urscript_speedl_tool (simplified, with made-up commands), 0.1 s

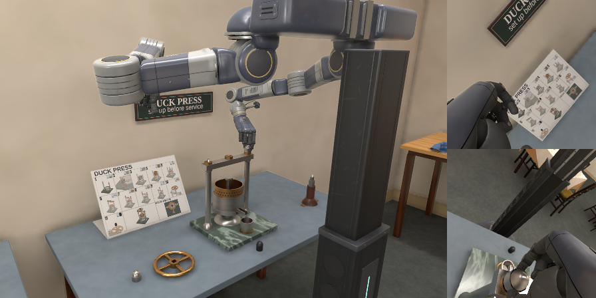R 113 405 1405, 0 100 1, 42 1 -91, 15, tips 15 26 124, 15 67 125, 7 43 73, -10 40 65, -21 39 59. L -233 214 1118, 0 100 0, 36 0 -93, 29, tips 16 -17 107, 16 -77 108, 6 -44 74, -9 -40 66, -21 -39 60. Base. Camera 740, 1 28 96, 100 -2 0

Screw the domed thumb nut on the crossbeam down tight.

right: speedl(in_tool([-0.001, 0.004, 0.003, 0.00, 0.02, 1.45]), a=5)
right: rq_move(251)
right: set_thumb([0.004, 0.043, -0.008])
right: set_index([0.006, -0.012, -0.007])
right: set_middle([0.000, 0.000, 0.000])
right: set_ring([0.000, -0.002, -0.010])
right: set_little([0.000, 0.000, 0.000])
left: speedl(in_tool([0.000, 0.000, 0.000, 0.00, 0.00, 0.00]), a=5)
left: rq_move(179)
left: set_thumb([0.000, 0.000, 0.000])
left: set_index([0.000, 0.000, 0.000])
left: set_middle([0.000, 0.000, 0.000])
left: set_ring([0.000, 0.000, 0.000])
left: set_little([0.000, 0.000, 0.000])
set_base([0.000, 0.000, 0.00])
